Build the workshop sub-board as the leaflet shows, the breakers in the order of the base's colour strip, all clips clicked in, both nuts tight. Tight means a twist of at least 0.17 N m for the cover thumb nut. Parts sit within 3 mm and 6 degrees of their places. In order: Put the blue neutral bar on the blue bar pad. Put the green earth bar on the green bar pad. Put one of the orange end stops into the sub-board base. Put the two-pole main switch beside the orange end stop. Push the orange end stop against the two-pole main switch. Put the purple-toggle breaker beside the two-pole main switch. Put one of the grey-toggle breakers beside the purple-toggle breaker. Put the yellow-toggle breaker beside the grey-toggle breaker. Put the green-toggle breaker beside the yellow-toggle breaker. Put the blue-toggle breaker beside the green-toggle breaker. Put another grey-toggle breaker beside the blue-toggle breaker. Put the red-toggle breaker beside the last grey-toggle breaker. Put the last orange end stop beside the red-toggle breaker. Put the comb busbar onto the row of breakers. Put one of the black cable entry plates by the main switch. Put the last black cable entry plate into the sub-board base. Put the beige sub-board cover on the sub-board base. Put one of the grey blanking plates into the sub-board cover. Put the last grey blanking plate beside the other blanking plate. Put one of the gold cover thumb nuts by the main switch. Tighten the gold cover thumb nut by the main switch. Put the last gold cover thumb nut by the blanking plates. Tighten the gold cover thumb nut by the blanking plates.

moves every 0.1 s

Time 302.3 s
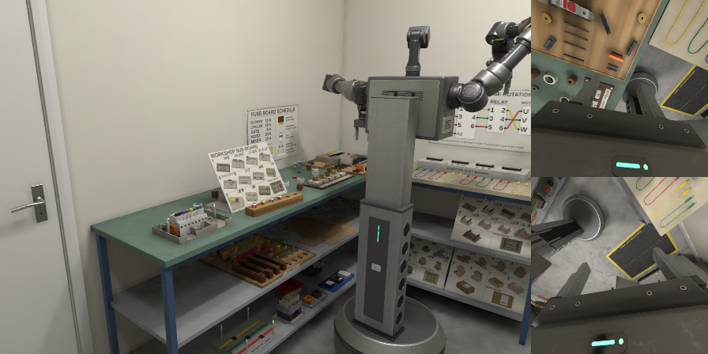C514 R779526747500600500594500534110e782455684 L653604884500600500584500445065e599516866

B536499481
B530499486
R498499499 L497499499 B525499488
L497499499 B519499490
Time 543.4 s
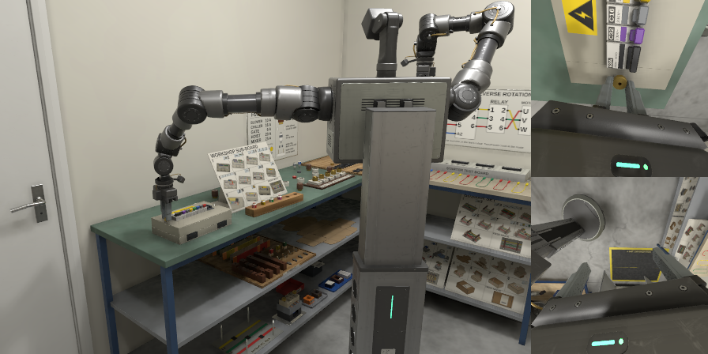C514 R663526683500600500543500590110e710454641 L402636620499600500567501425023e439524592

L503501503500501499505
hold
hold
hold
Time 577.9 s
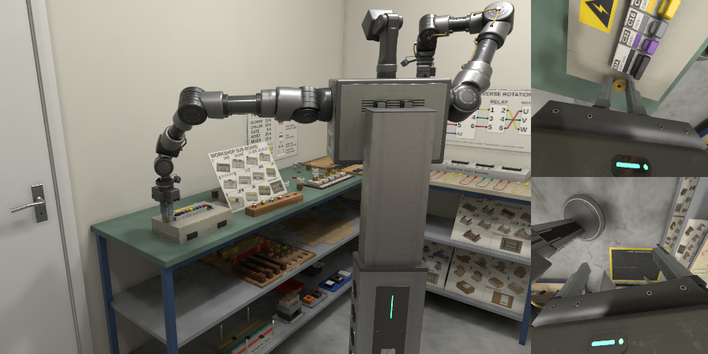C514 R663526683500600500543500590110e710455640 L402637621500600500581500441024e439525592

L500500501500528500500
L500500501500519500500
hold
hold
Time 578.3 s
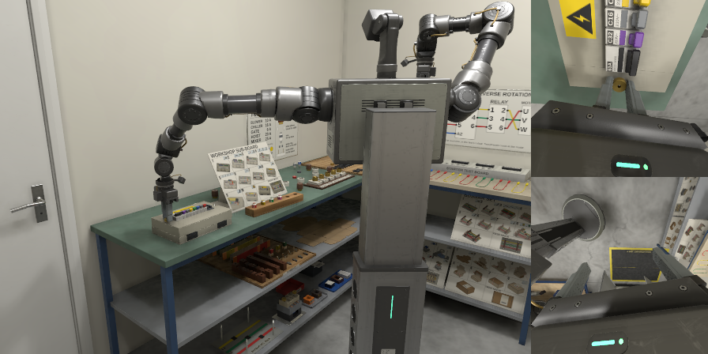C514 R663526683500600500543500590110e710455640 L402637621500600500566500425023e439524593

hold
L500500500500509500500
L500500500500516500500
L500500500500514500500
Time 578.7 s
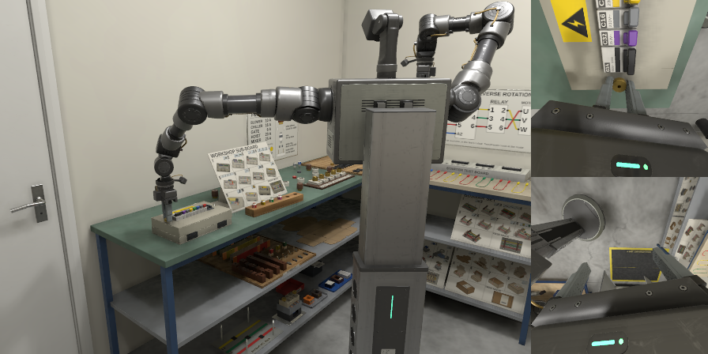C514 R663526683500600500543500590110e710455640 L402637621500600500559500419023e439524593

hold
L500500501500503500500
hold
hold
L500500501500502500510
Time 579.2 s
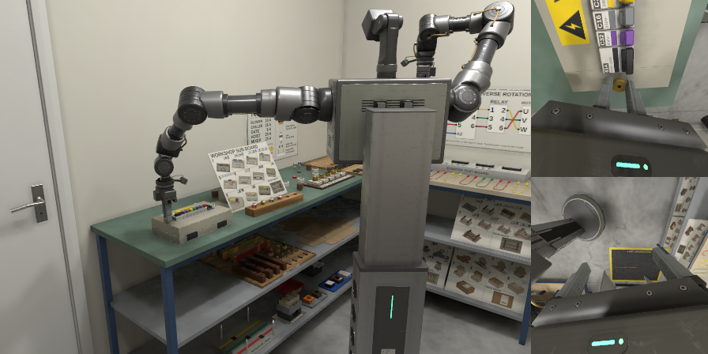C514 R663526683500600500543500590110e710455640 L402637621500600500555500416023e439524593

L500500501500502500505
hold
hold
L500498499
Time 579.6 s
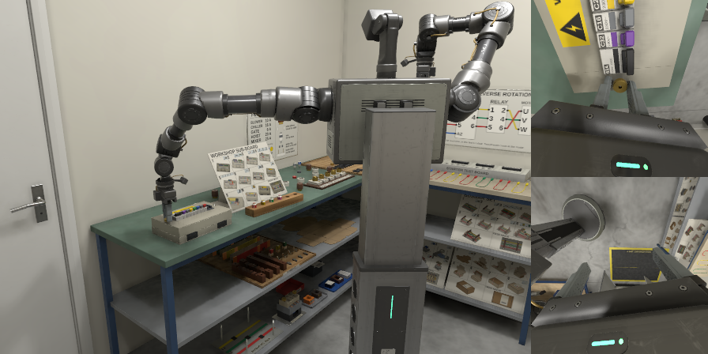C514 R663526683500600500543500590110e710455640 L402637621500600500553500415028e439524593

L500491499
L501482500500499500517
L504470503
L510465507500497500500e502486481
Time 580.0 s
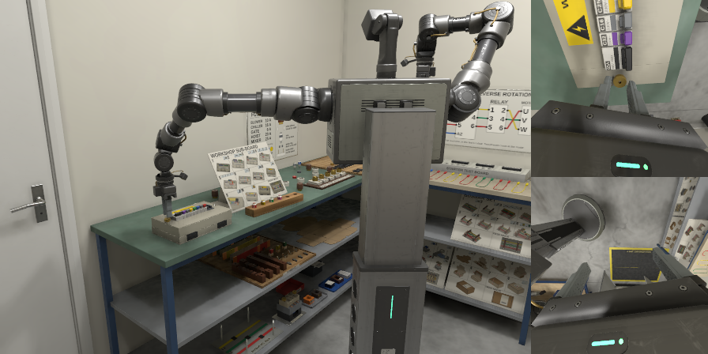C514 R663526683500600500543500590110e710455640 L403631622500600500554500416029e439521590

L524473517500493500500
L538489528500488500500
L546498534500486500500
L546501536500485500500
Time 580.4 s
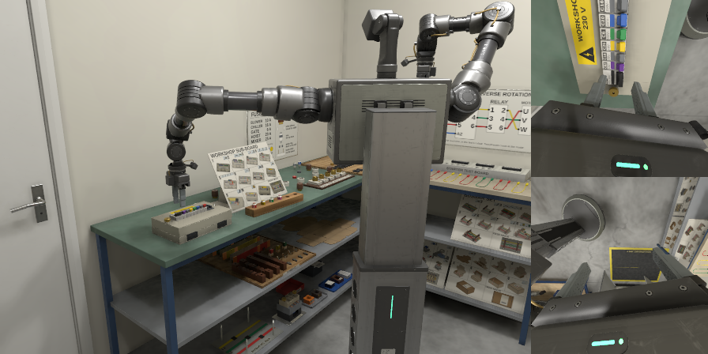C514 R663526683500600500543500590110e710455640 L415624631499600500565500424045e439519587

L546500536500486500500
L547501535500486499500
L547500533500485499500
L546500534500485500500
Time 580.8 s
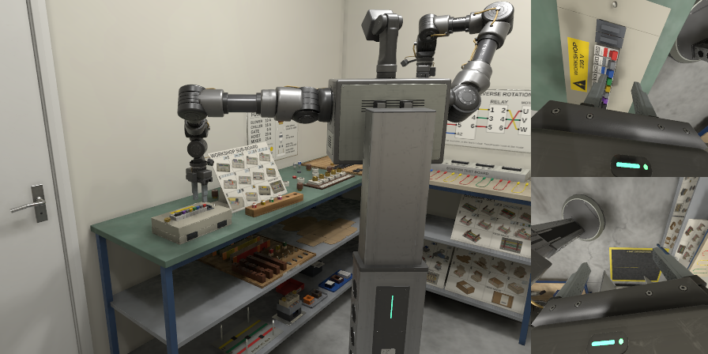C514 R663526683500600500543500590110e710455640 L433624644500600500578500438045e439523593

L546500535500486500500
L547500535500486500500
L546500534500485500500
L546500535500485500500e504514540
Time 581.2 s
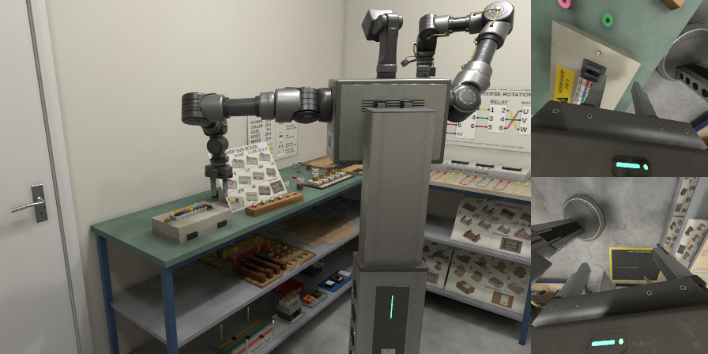C514 R663526683500600500543500590110e710455640 L452624658499600500589501455045e439529605

L546500535500486499500e507513542
L545499535500486500500
L543500530500487500500
L537500527500488500500
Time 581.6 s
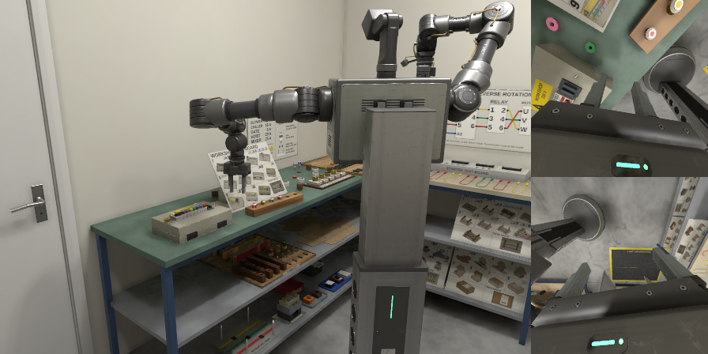C514 R663526683500600500543500590110e710454640 L470624671499600500596501472045e443535622

L527500520500491500500
L518500513500494500500
L508500505
hold
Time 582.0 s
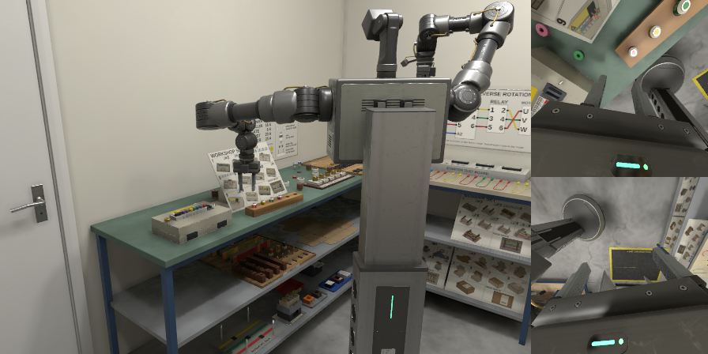C514 R663526683500600500543500590110e710454640 L478624677499600500598501481045e446537630

hold
hold
hold
B500500496
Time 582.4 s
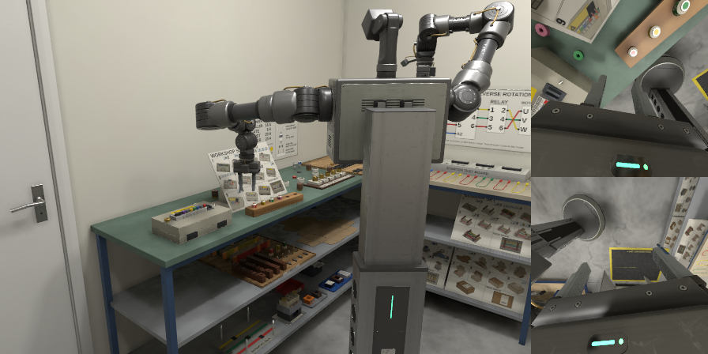C514 R663526683500600500543500590110e710454640 L478624677499600500598501481045e446537630

B500500484
B500500467
R502500499 L502499501 B499500450
B499500438
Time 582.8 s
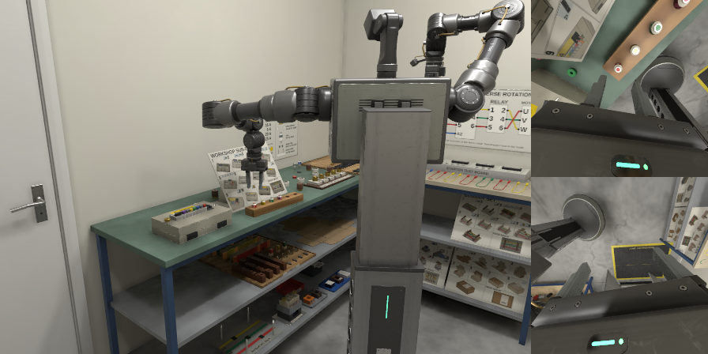C514 R673526676500600500552500585110e715454631 L488625689500600500596500471045e451537642

R504500499 L503499501 B499500430
B500500429
B500500434
L499500500 B499500443
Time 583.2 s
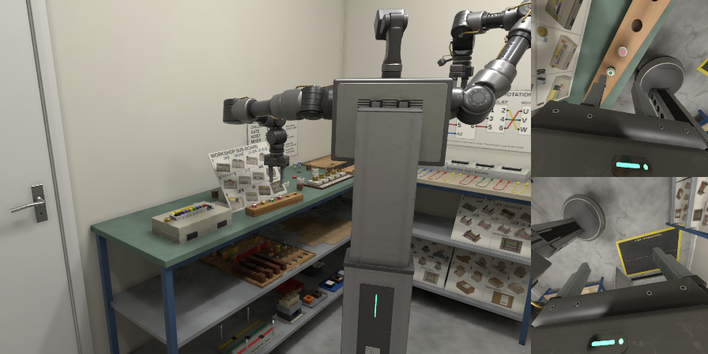C514 R692526659500600500568500573110e723454607 L513624709499600500588501453045e467537671

R498500500 B499500457
L498500499 B499500472
R498500500
L498500499 B503500498
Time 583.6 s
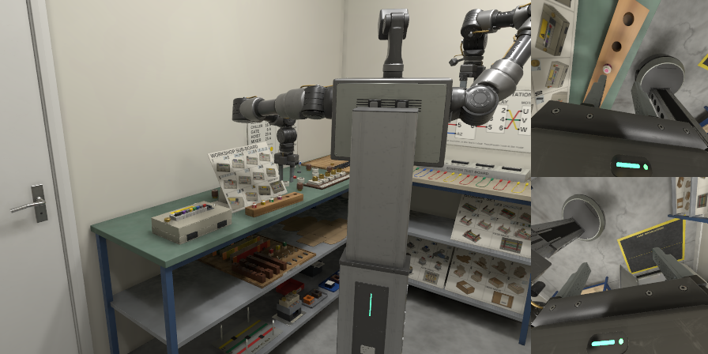C514 R697526652500600500573500568110e725455595 L522624715499600500585501447045e476537683

B509500501
L499501501 B517500501
R502501504 B523500504
B530500505
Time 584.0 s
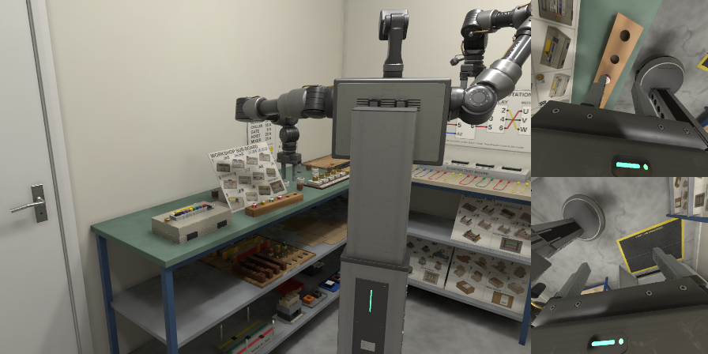C514 R701526658500600500574500567110e727454599 L527624723500600500584501445045e479537690

B536500506
B541501506
B546501506
L500500501 B552501504
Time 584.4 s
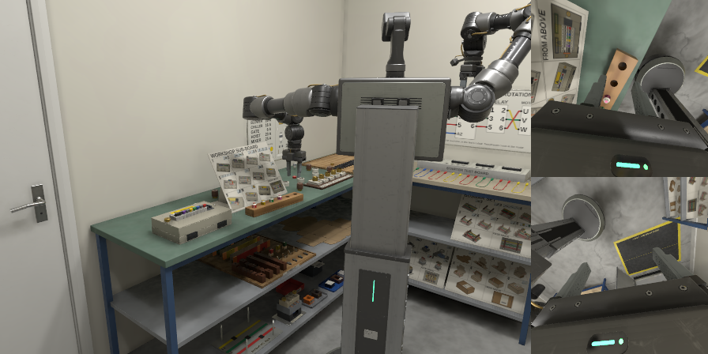C514 R708526674500600500575500567110e734454614 L534624739500600500584501445045e486537705

B558501502
B562501501
B565502500
B568502498
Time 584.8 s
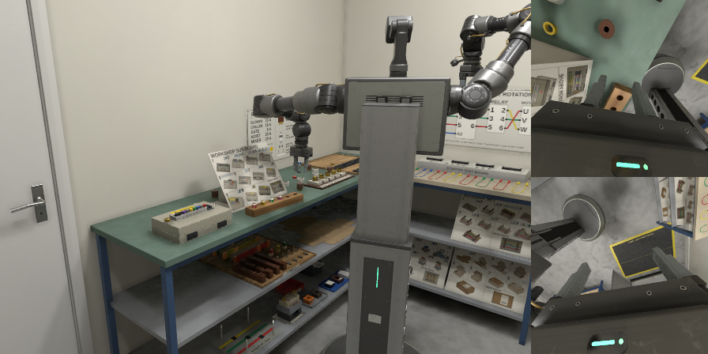C514 R718526698500600500575500567110e743454637 L544624764499600500583501445045e496537729

B571501496
B573501493
B575501494
B577501494
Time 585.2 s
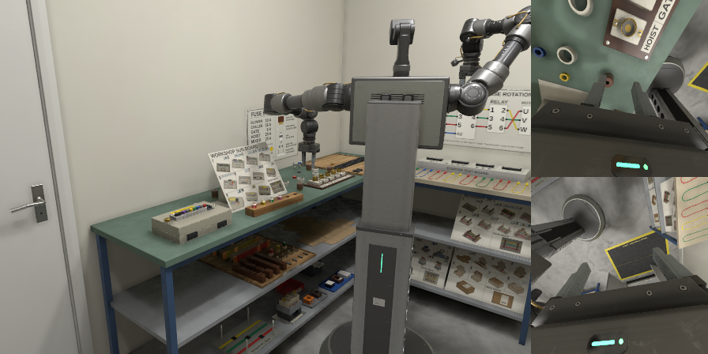C514 R731526725500600500575500566110e755454663 L558624793499600500583501444045e509537758

B577501492
B578501492
B577500492
B576500491
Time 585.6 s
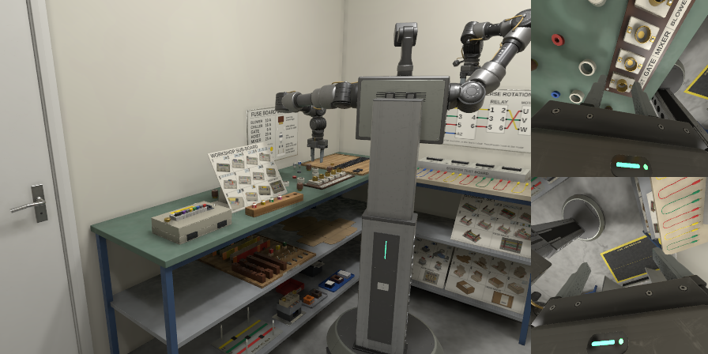C514 R743526749500600500576500564110e768454691 L571624820499600500582501443045e523537790

B573500493
B571500495
B568500494
B566500494
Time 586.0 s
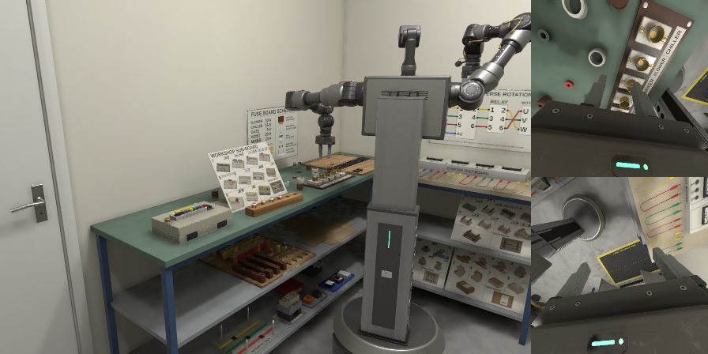C514 R758526777500600500578500563110e781454716 L588624851499600500581501441045e537537819

B563500495
B557500495
B552500495
B548500496
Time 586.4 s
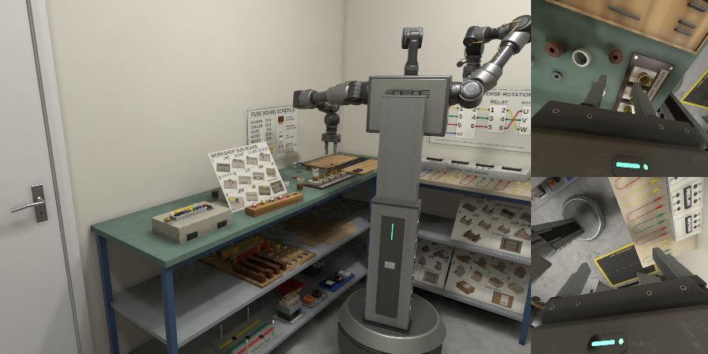C514 R769526798500600499578501562110e791454736 L600625873499600500580501440045e549537842

B543500497
B537500497
B530500497
B524500498
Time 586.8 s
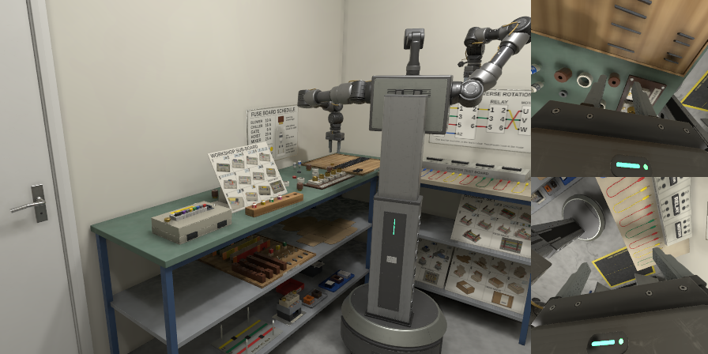C514 R776526810500600499579501561110e798454749 L607625887499600500580501439045e557537857

B517500499
B511500500
hold
hold
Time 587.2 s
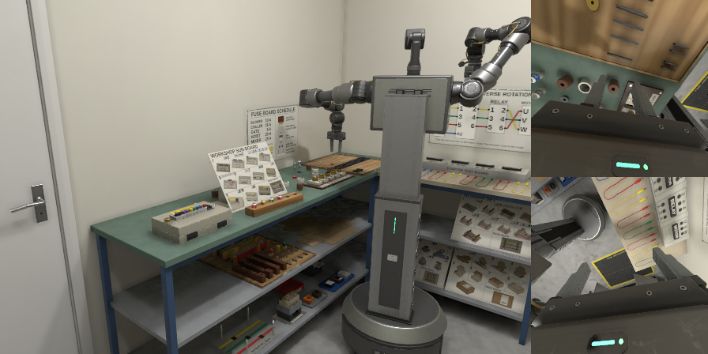C514 R778526813500600500579501561110e800454753 L609624891499600500579501439045e560537863

hold
L498500506 B500500500
L497500515e505496505
L496500530e509493509
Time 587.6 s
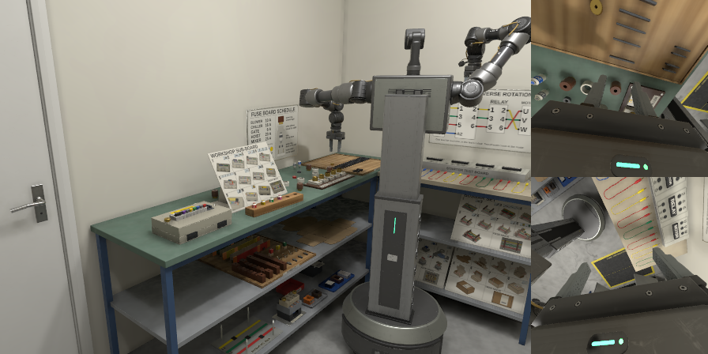C514 R778526812500600500579500561110e800454753 L608624894500600500579500439045e561537863

L494500540500501500500e514492513
L492499547e518496515
L491499548e520498515
L491499544500501500500e521499515
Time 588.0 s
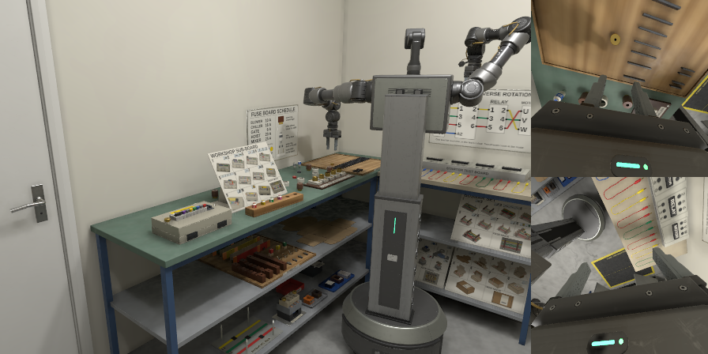C514 R778526812500600500579500561110e801454753 L605624912500600500579500438045e567535869

L493500537
L495500527
L497500517501500500500
L498499508
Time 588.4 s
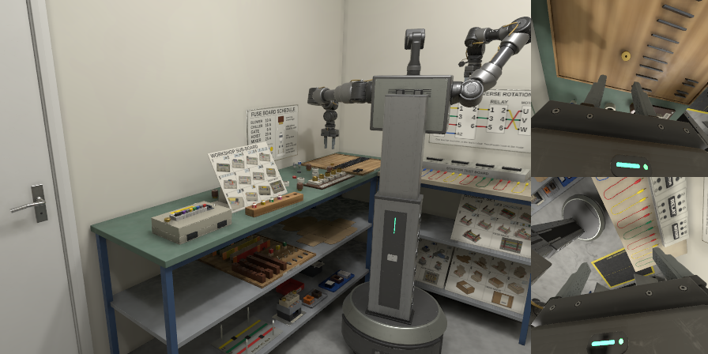C514 R778526813500600500579500561110e800454753 L603624922500600500578500438045e574535873

hold
hold
hold
hold
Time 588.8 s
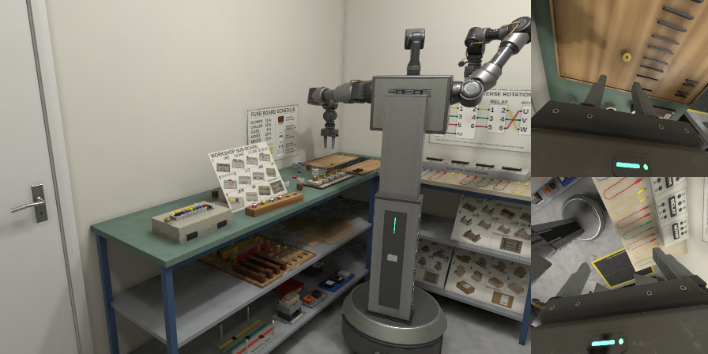C514 R778526812500600500579500561110e800454753 L603624922500600500578500438045e574535873

hold
hold
L500500500
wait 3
L504503501500501500500
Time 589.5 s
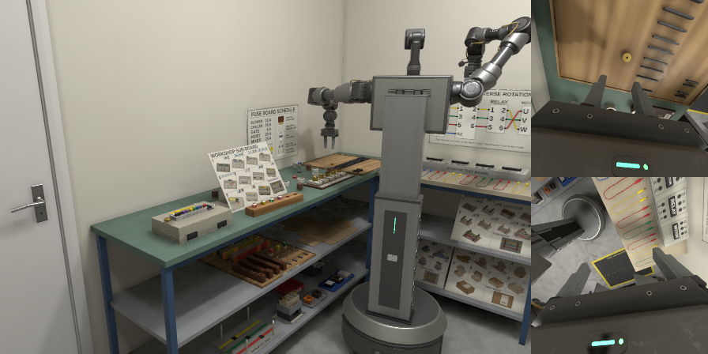C514 R778526812500600500579500561110e800454753 L603624922500600500578500438045e574535873

L509508503
L514517504500502500500
L516525505500502500500
L512534504
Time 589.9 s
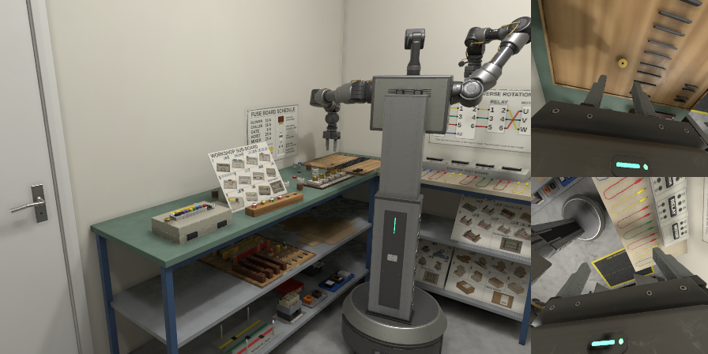C514 R778526812500600500579500561110e800454753 L608630924500600500577500436045e579538876

L506538502
L501536500
L500529499
L499520499
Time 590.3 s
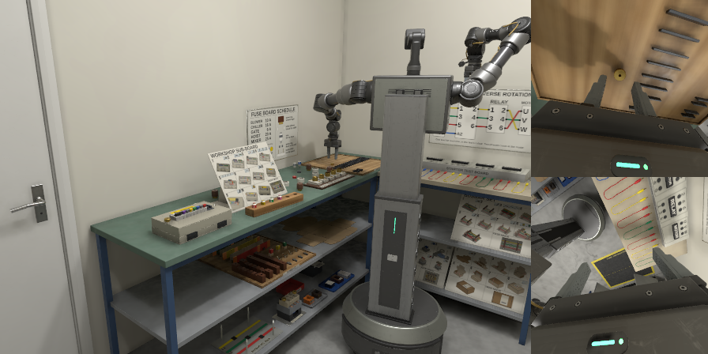C514 R778526813500600500579500561110e800454753 L609644924500600500577500436045e584546877

L500512500
L500505500
hold
hold
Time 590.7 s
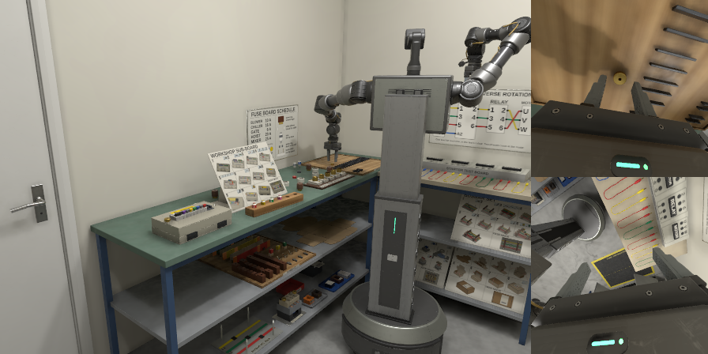C514 R778526813500600500579500561110e800454753 L609647924500600500577500436045e585548877

hold
hold
L500506500
L501511500
L501514499
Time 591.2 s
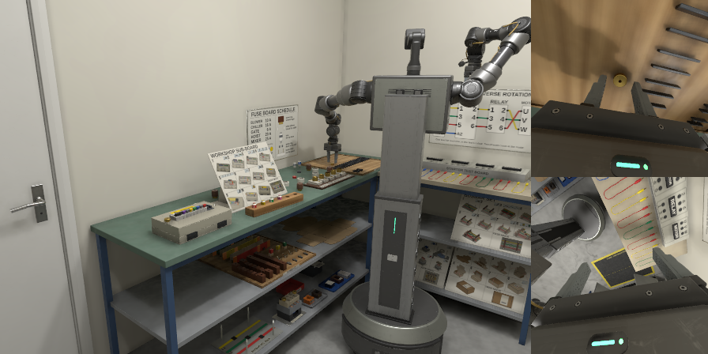C514 R778526812500600500579500561110e800454753 L609650924500600500577500436045e586549877

L501511499
L500507500
hold
hold
L500499500500500500460
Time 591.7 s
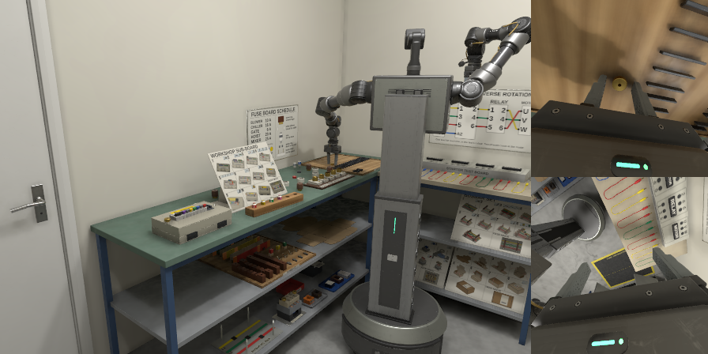C514 R778526812500600500579500561110e800454753 L610652924500600500577500436045e588551877

L500500500500500500460
L500500500500500500460
L500500499500500500460
hold
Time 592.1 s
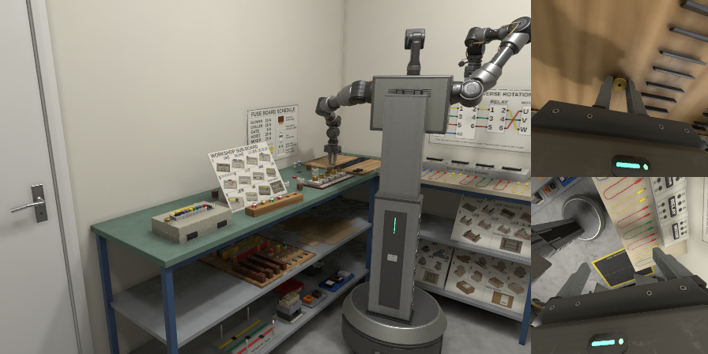C514 R778526813500600500579500561110e800454753 L610652924500600500577500436024e588551877

hold
hold
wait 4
L501491501
L501481501
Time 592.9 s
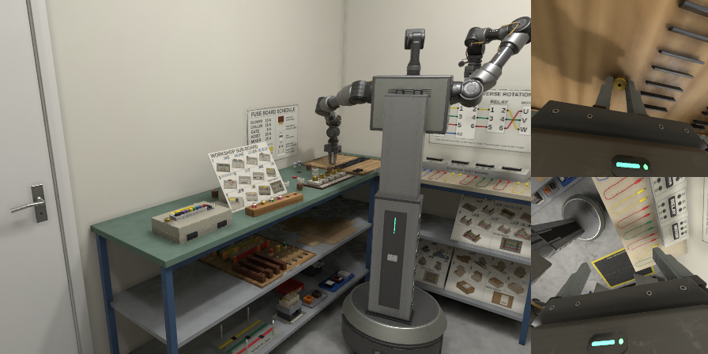C514 R778526813500600500579500561110e800454753 L610650924500600500577500436023e587550877

L501465501
L501453500
L500443498
L500443493
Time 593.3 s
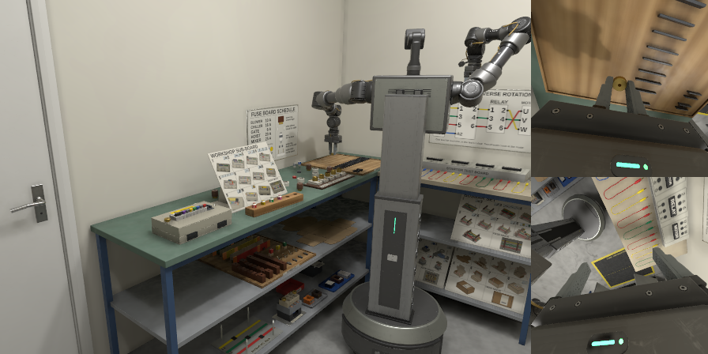C514 R778526813500600500579500561110e800454753 L610635924500600501577500436023e581541876

L499457476e475471492
L498476457499499501500e469479485
L497492442
L497498439499499500500
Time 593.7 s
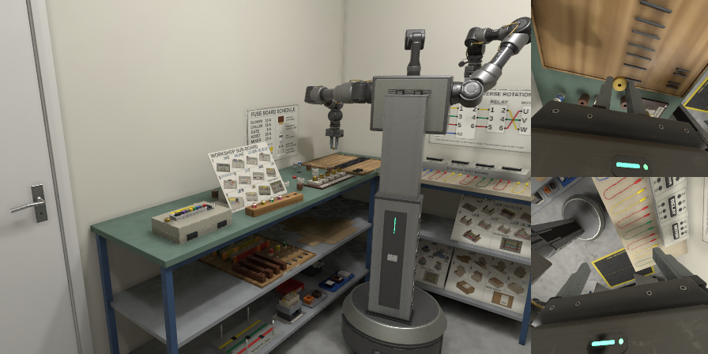C514 R778526813500600500579500561110e800455753 L609623907499600501577501437023e569533871

L498500441
L499501446499499499500
L500501460
L500501475
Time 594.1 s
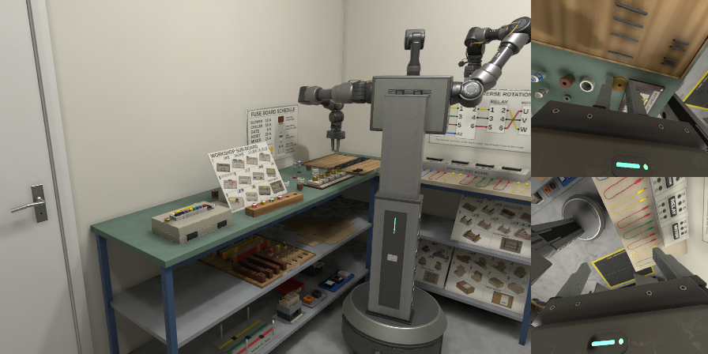C514 R778526812500600500579500561110e800455753 L608623889500600500578500437023e559533863

L500501487
hold
hold
hold
hold
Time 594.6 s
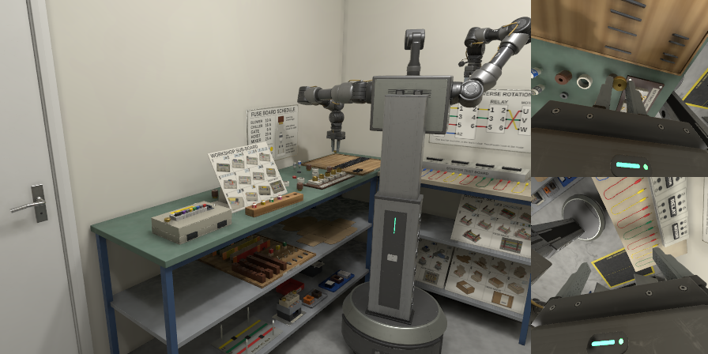C514 R778526813500600500579500561110e800455753 L608623887500600500578500437023e558533861

B498500501
B493500504
L500499500 B484500509
B475500515
